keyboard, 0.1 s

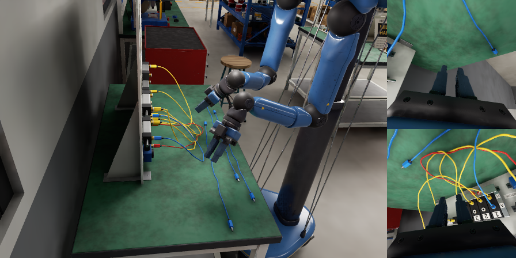R 75 626 1164, -60 76 23, -36 -1 -93, 22. L 109 628 809, -45 77 -45, 71 0 -71, 22. Base. Camera 783, 4 54 84, 100 -7 0

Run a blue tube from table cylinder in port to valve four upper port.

R> d8 f8 w9 e5 L> d8 f8 s16 q5
